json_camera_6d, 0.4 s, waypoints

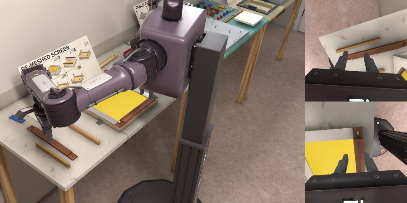R -31 -36 1764, -7 79 61, 81 40 -43, 42. L -416 134 1419, -6 79 61, -53 -54 65, 43. Base. Camera 1131, 7 -79 -61
{"right": {"position": [-0.031, -0.036, 1.764], "rotation": [0.579, -0.464, 0.670, 0.813, 0.395, -0.428], "gripper": 0.042}, "left": {"position": [-0.416, 0.134, 1.419], "rotation": [-0.846, 0.283, -0.452, -0.530, -0.545, 0.650], "gripper": 0.043}, "base": [0.000, 0.000, 0.000]}

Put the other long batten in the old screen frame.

{"right": {"position": [-0.035, -0.110, 1.829], "rotation": [0.498, -0.499, 0.709, 0.865, 0.347, -0.363], "gripper": 0.042}, "left": {"position": [-0.405, 0.138, 1.447], "rotation": [-0.457, 0.517, -0.724, -0.887, -0.324, 0.328], "gripper": 0.043}, "base": [0.000, 0.000, 0.000]}
